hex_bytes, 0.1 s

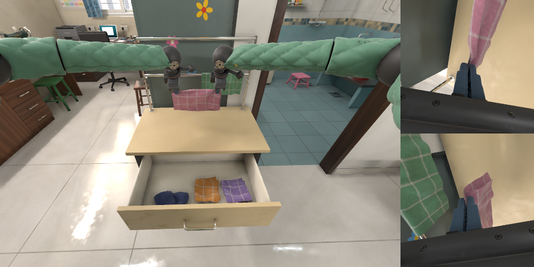R 89 362 784, -2 88 47, 2 47 -88, 2. L -121 363 779, -2 88 47, 3 47 -88, 2. Base. Head 0 39. Camera 1362, 0 64 77, 100 0 0

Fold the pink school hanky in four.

85583A8787DF800800F568558408747E67FC7FDFFF800800800800800
